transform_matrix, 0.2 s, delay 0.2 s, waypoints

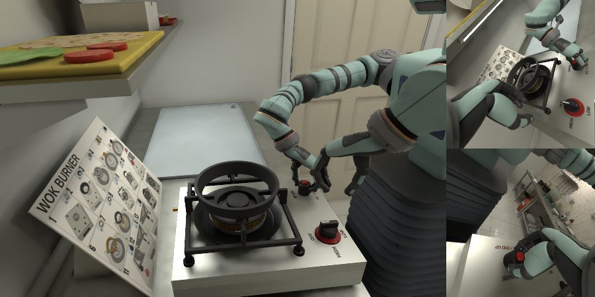R 458 101 109, 0 0 -100, -74 67 0, 25, tips 13 19 104, 20 57 105, 5 57 105. L 497 311 256, 0 0 -100, -82 57 0, 22, tips 13 -22 104, 20 -56 105, 5 -56 105. Base. Camera 721 668 537, -8 -88 -47, -99 12 -4
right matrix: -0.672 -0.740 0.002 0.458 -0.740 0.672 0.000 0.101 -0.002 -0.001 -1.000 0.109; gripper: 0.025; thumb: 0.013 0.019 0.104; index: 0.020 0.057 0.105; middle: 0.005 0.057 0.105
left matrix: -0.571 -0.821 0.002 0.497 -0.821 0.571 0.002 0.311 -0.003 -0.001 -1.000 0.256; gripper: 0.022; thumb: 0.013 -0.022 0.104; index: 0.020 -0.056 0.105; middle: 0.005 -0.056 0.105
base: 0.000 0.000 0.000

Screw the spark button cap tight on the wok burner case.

right matrix: -0.841 -0.541 0.001 0.459 -0.541 0.841 -0.001 0.101 0.000 -0.002 -1.000 0.109; gripper: 0.010; thumb: 0.014 0.032 0.101; index: 0.019 0.051 0.103; middle: 0.005 0.051 0.103
left matrix: -0.572 -0.820 0.005 0.497 -0.820 0.572 -0.001 0.311 -0.002 -0.005 -1.000 0.256; gripper: 0.021; thumb: 0.013 -0.023 0.104; middle: 0.005 -0.057 0.105
base: -0.001 0.000 0.000
